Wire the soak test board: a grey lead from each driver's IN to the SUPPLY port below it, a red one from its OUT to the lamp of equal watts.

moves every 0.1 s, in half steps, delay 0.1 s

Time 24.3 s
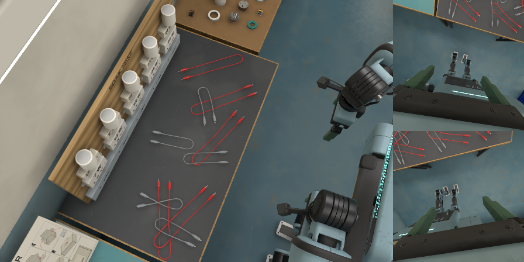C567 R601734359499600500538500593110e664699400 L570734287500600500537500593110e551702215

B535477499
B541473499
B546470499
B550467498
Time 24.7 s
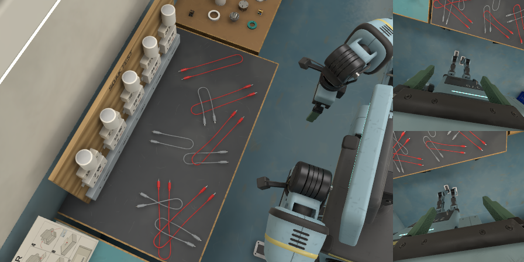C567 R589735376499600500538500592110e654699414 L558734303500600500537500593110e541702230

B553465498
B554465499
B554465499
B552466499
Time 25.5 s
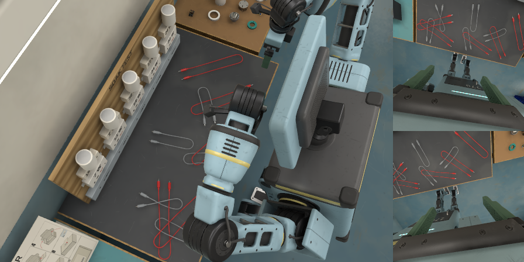C567 R559735420499600500539501592110e625699458 L528734348501600499538500593110e510702274

B523485499
B515491499
B507496500
hold
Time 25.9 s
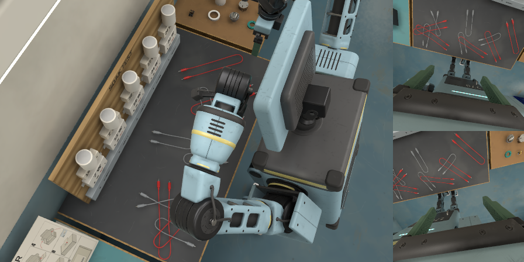C567 R553735429499600500539501592110e618699468 L522734357501600499538501592110e502702285

hold
hold
hold
hold
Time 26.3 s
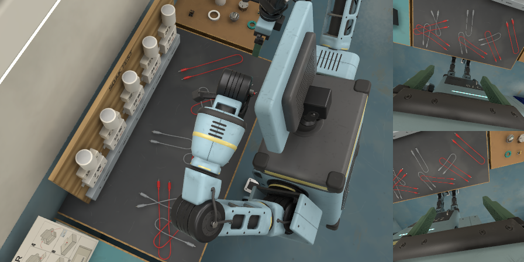C567 R554735428499600500539500592110e618699468 L522734356500600500538500593110e502702286

hold
hold
hold
hold
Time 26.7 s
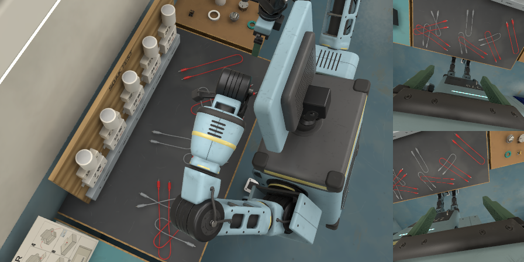C567 R554735429499600500539500592110e617699469 L522734356500600500538500593110e502702286

R499502496496502501500
R498502490490504502500
R498502484486506501500
R496502478480510504500e508506505
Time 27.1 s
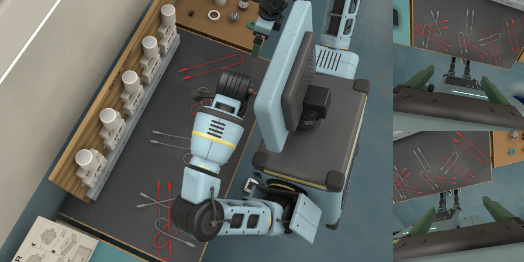C567 R553735427498600495541505591110e618699469 L522734357500600499538500593110e502702286

R494502474475514503500e513506506
R494500468471516503500e514510508
R491496465465518503500e514514509
R487490462461522504500e518518512
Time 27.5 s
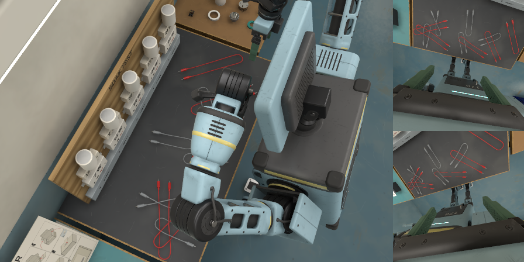C567 R552735421495597476550523583110e620701470 L522734357500600499538500593110e502702286

R486482458457524504500e518518514
R483474457449528503500e519520516
R478464459444532500500e520524518
R474456465441534497500e520526518
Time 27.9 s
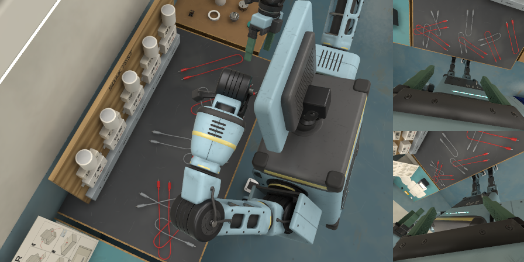C567 R549730412485583446564550559110e624705473 L522734357500600500538500593110e502702286

R469448471436538495500e522530517
R465436481432542490500e522532519
R460430496428542487500e521534520
R456424513423544485500e522536519
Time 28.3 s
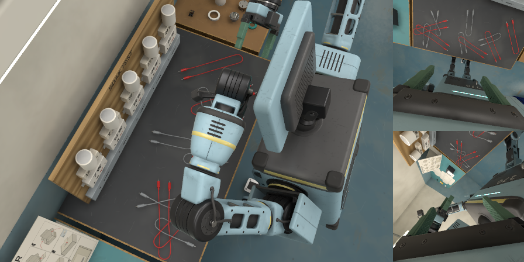C567 R541718407468550419577563508110e628711477 L522734357500600500538500593110e502702286

R452424531419546480500e522540519
R448428553417546474500e521540520
R445438573414544471500e518542519
R443450591412544468500e518544519
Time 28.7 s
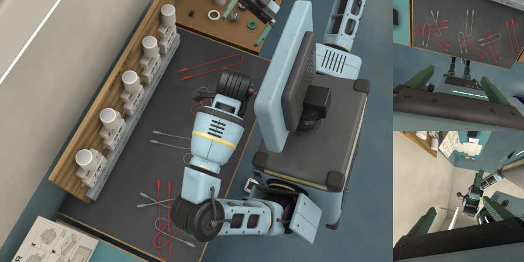C567 R531701415444505417578535449110e632718481 L522734357500600500538500593110e502702286

R443470608411544464500e515548518
R448492619409542460500e515550518
R450520625406538457500e513550516
R454546625407536455500
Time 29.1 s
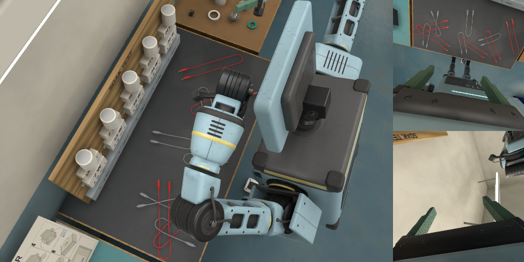C567 R519697440418477447558467425110e636728485 L522734357500600500538500593110e502702286

R460574618408534450500
R471594608411532449500
R479612594413530448500e505552513
R489618577418528450500e497558514
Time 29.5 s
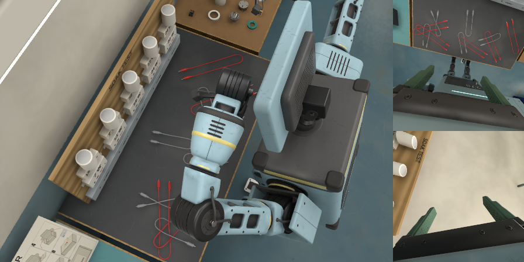C567 R511714465402488484518410461110e638738487 L522734357500600500538500593110e502702286

R499624563423526451500e500554511
R507620546430524452500e497548508
R513616529434520453500e495550508
R519610516440516455500
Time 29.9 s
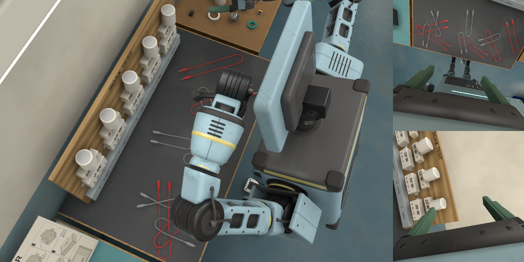C567 R511741477402520500480404518110e638751490 L522734357500600500538500593110e502702286

R525604503444514455500
R528594489448512456500e493534503
R531586479454508458500e488534502
R533576470459504460500e490534502
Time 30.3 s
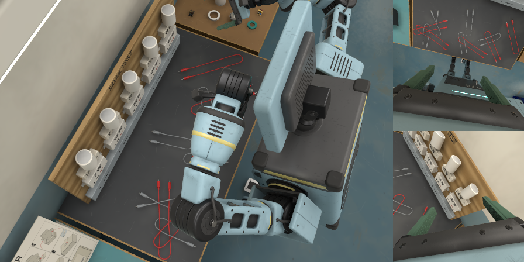C567 R516763477414550493455431557110e635761491 L522734357500600499538500593110e502702286

R536570465461502461500e487534501
R535560463467500464500e487532501
R535550463470498467500e483530500
R533540464475496469500e487526501
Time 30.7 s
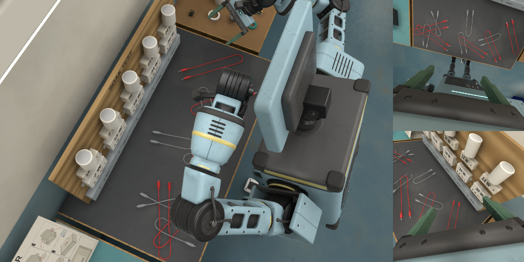C567 R523777469430568477441464573110e633769491 L522734357500600499538500593110e502702286

R532534466478494472500e485522499
R529524469482496475500e485522499
R524522473485496478500e487518501
R520518479487496484500e491514499
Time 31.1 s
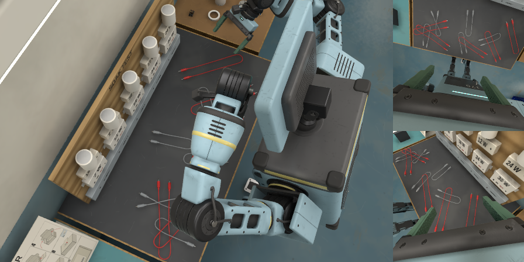C567 R530784462446576463434489575110e630774491 L522734357500600499538500593110e502702286

R518510485491496488500e496510500
R513508489495496491500
R506504493496498495500
R501500497
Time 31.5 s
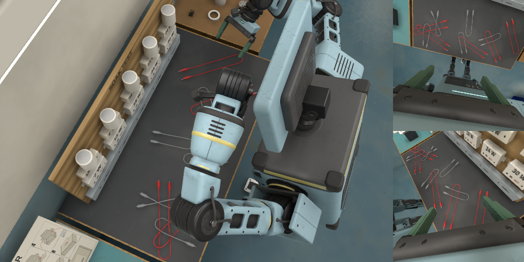C567 R533787459453578457432499573110e628776491 L522734357500600500538500593110e502702286

hold
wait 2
L501502502
L504502505500498496500
L508504510503494490500
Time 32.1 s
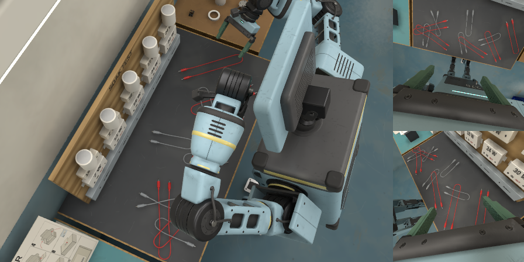C567 R533787459454577457432500573110e628777491 L522734357501600500538500593110e502702286

L512508515506492487500
L518510519508490482500
L521510522508486476500e481520505
L525508527507482469500e476526509
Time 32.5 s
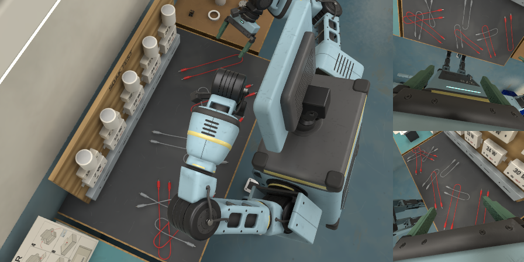C567 R533787459454577457432500573110e628777491 L526736360512599504531492595110e500704286

L530506533508478465500e474530510
R500502500 L533504536507474458500e472536511
L537498539505472453500e471540509
L538492541503468447500e471544507
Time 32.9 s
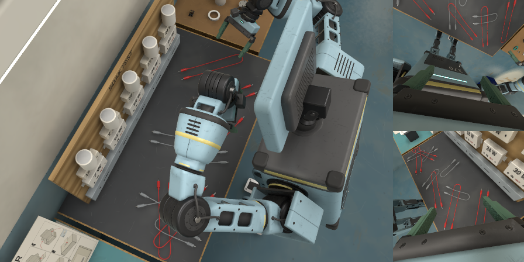C567 R533787459454577457432500573110e628776491 L533737368538591514509481598110e495711289

L536484544498464441500e469550508
L533474545494462436500e467558509
L523466549490460429500e469560514
L513456551485460422500e471562509
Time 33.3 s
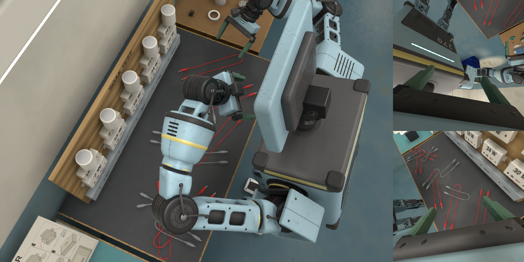C567 R533787459454578457432500573110e628776491 L540733378569567527474488596110e488721291

L501450551478460416500e472570506
L484446553471460410500e473578508
L463446555467462403500e477582507
L442448555461464399500e481586505
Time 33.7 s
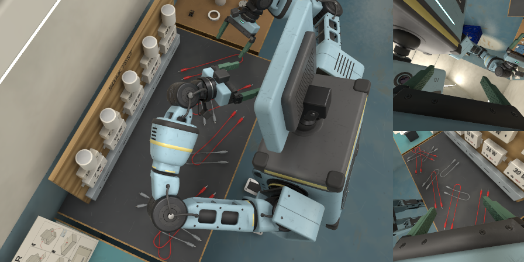C567 R533787459454578457432500573110e628776491 L539722389587521544451532581110e482736293

L420454555457468394500e486586501
L397470555455474389500e490592502
L375488555452478383500e496594500
L359512553451482380500e501596497
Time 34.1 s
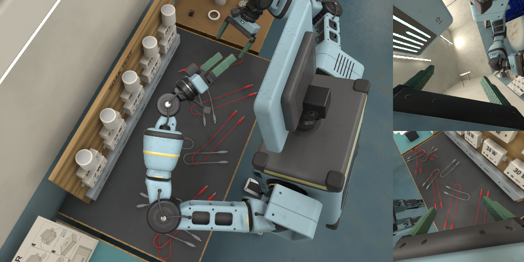C567 R533787459454577457432500573110e628776491 L520713402571473564485584552110e479754294

L349544548451486375500e506598493
L346574545454490372500e512594493
L355602546453492373500e516582496
L380620551454492383500
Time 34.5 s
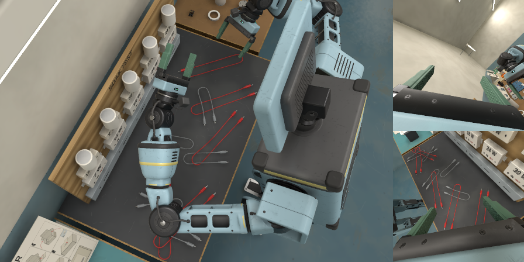C567 R533787459454577457432500573110e628776491 L487726412525453585564574522110e480774293

L413630558454492398500
L444630560453490411500
L469626557451488425500e499494524
L483628550450486433500e496480527
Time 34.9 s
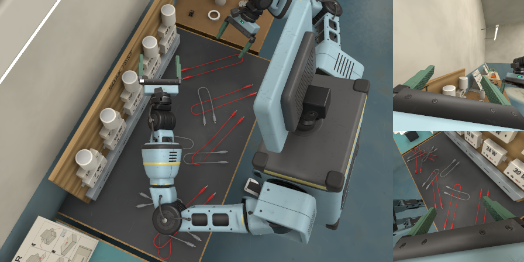C567 R533787459454578457432500573110e628776491 L471754424492480598598515511110e482783295

L487624537452482442500e494472528
L489624521452478448500e494472528
L492620507453474452500e496472527
L495614491455470455500e498472527
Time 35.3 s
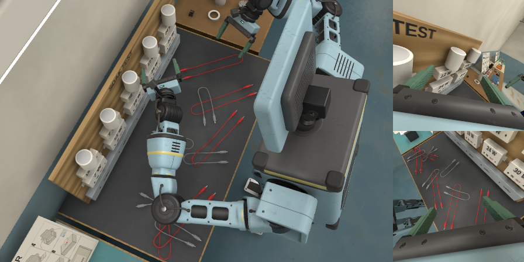C567 R533787459454578457432500573110e628776491 L468781431478523595594479527110e481779301

L494606479455468462500e497472525
L495598470457466467500e497474525
L494588462461464472500e499474524
L493576455463464478500e500474522
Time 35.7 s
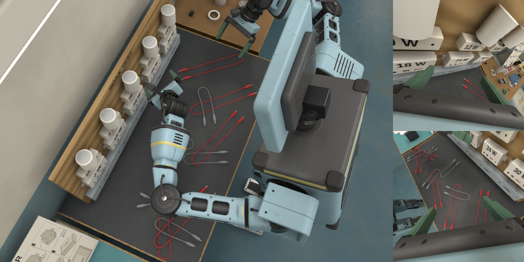C567 R533787459454577457432500573110e628777491 L467804425467558574575469558110e481774306

L491568450465464481500e501476519
L492558447468466484500e501480519
L492546447472468489500e501480514
L494540446474468493500e501484514
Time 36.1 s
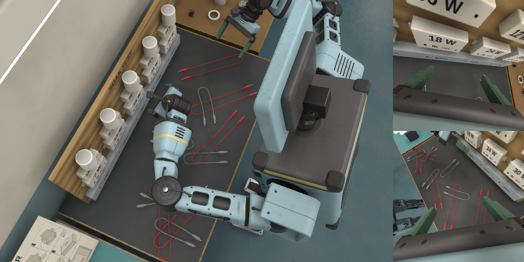C567 R533787459454577457432500573110e628776491 L465818414459578547553478582110e481769311

L494530451477472496500e501484514
L495524455480474497500e501486513
L493516460482478498500e502486510
L495512465485482499500e502490510
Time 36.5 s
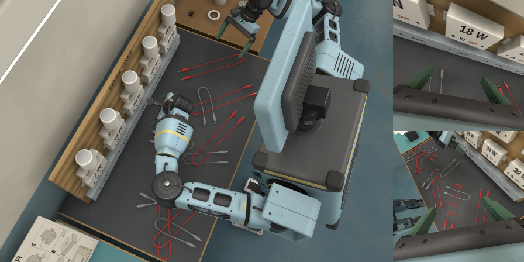C567 R533787459454577457432500573110e628776491 L463824403454585524533491594110e481765313

L495508472487484501500e501492508
L498508479491488499500e500496506
L499502487494492500500e501496504
L499502492e501496502
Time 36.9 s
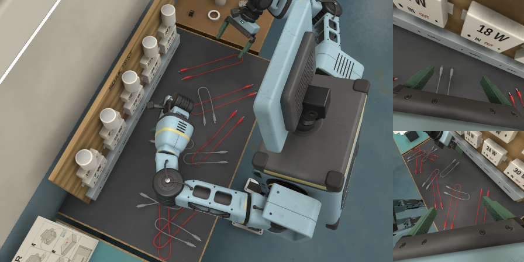C567 R533787459454577457432500573110e628777491 L462825398452587512523499597110e481764315

hold
hold
hold
L501514502500500500460
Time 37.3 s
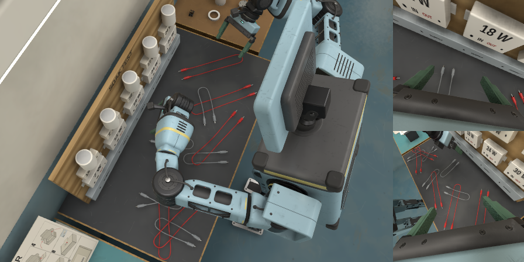C567 R533787459454577457432500573110e628776491 L462826397451587511522500597110e481763315

L501534502500500500460
L500558500500500500460
L498572501500500500460
L500564500500500500460
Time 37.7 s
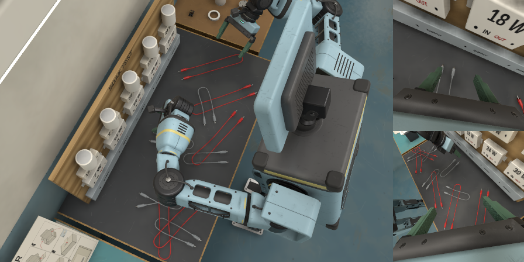C567 R533787459454577457432500573110e628776491 L462835397451587511522500597068e482768316

L501542502502500499464e504518505
L501520502
L500506500
hold
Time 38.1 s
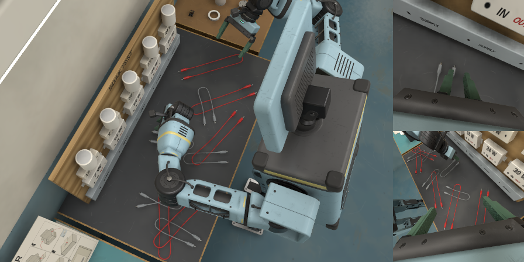C567 R533787459454577457432500573110e628776491 L463843397452587511522500597024e483773317

hold
L503522492498498501500
L508544486499496503500
L506554489
L500550494500498500500
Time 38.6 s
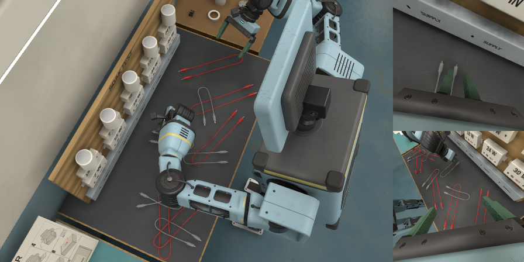C567 R533787459454577457432500573110e628776491 L463848396451587510521500598024e483776317

L497544497
L496532500
L498516501e502502506
hold
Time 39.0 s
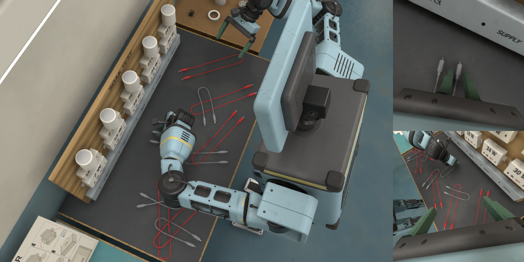C567 R533787459454577457432500573110e628776491 L463857395451587510520500598024e485781317

hold
hold
L500504500
L500506500
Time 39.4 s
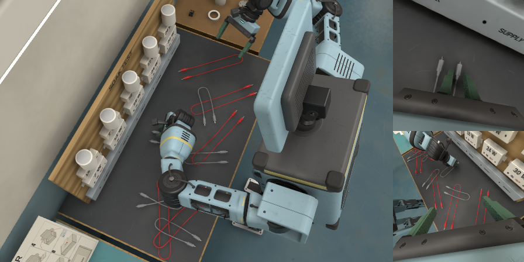C567 R533787459454577457432500573110e628776491 L463858395451586510520500598024e485781318

hold
hold
hold
L500504500
L500506500
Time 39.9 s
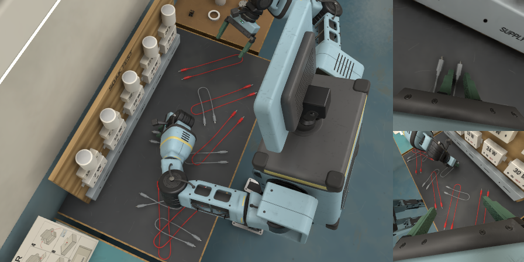C567 R533787459454577457432500573110e628776491 L463858395451586510520500598024e485781318

hold
hold
L502496499
L504484500
L513470499500498500500
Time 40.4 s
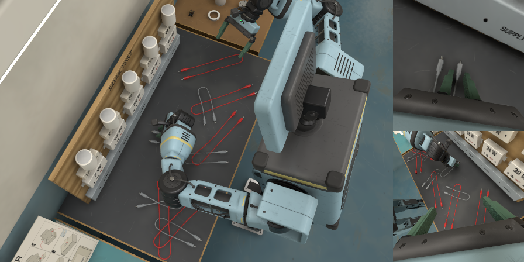C567 R533787459454577457432500573110e628776491 L463859395451586510520500598024e485781318

L522464496500496500500
L522470496500496500500
L518480497500496500500
L510492498
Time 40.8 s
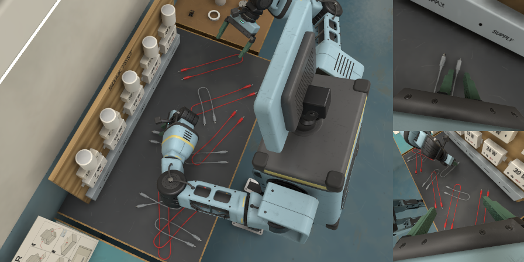C567 R533787459454577457432500573110e628776491 L467852394450586509518500598024e484779317

hold
hold
L492508501500502500500
L486514503500504500500
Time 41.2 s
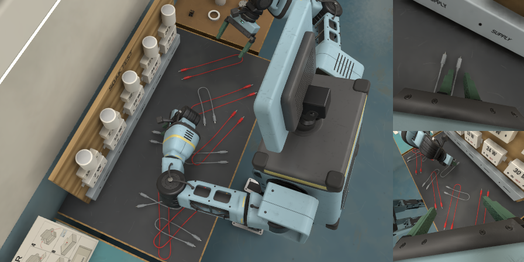C567 R533787459454577457432500573110e628776491 L468851394450586508517500599024e484778317

L486518503500504500500
L491518504
L492522501500502500500e503506503
L494524502e504506505
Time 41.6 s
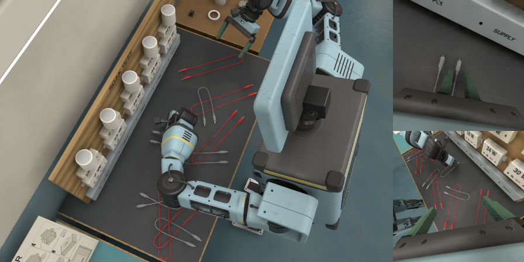C567 R533787459454577457432500573110e628776491 L466854395451587509519500598024e485780317

L498516501
L500508500
hold
hold
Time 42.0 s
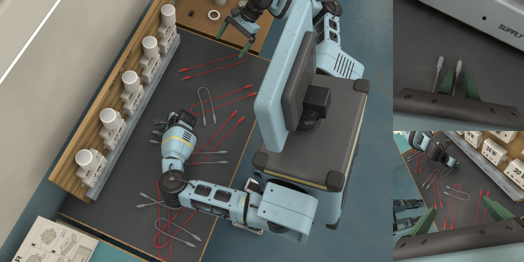C567 R533787459454577457432500573110e628776491 L465858395451586510520500598024e485781318

L500502500
L500506500
hold
hold
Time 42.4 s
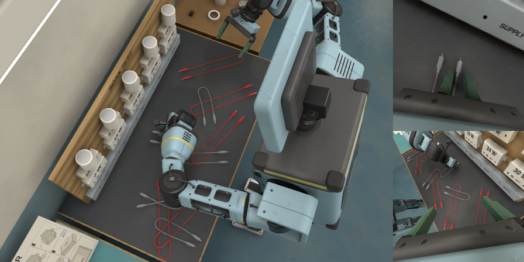C567 R533787459454577457432500573110e628776491 L465859395451587510520500598024e485782318

hold
L500502500
L500504500
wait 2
L502496499
L504486500
L510470498502498499500
